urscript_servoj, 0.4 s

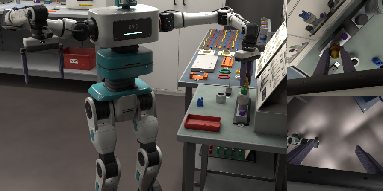R joints 11 105 5 103 108 -102 14, 342 -487 246, 0 0 -100, 0 -100 0, 128. L joints 102 66 -103 86 95 -88 29, 482 435 111, 0 0 -100, 16 -99 0, 29. Torso joints 388. Base. Camera 1883 -815 771, -83 42 -37, 45 89 -1
servoj([0.1949, 1.8284, 0.0857, 1.7999, 1.8891, -1.7823, 0.2494]) # right
rq_move(0) # right
servoj([1.7743, 1.1497, -1.7942, 1.4986, 1.6565, -1.5396, 0.4988]) # left
rq_move(197) # left
set_torso([0.388])
set_base([0.000, 0.000, 0.0000])

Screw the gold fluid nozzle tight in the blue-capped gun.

servoj([0.1912, 1.8328, 0.0909, 1.7969, 1.8934, -1.7835, 0.2479]) # right
servoj([1.8008, 1.1465, -1.8255, 1.4979, 1.6679, -1.5337, -0.3967]) # left
rq_move(255) # left
set_torso([0.386])
set_base([0.000, 0.000, 0.0005])
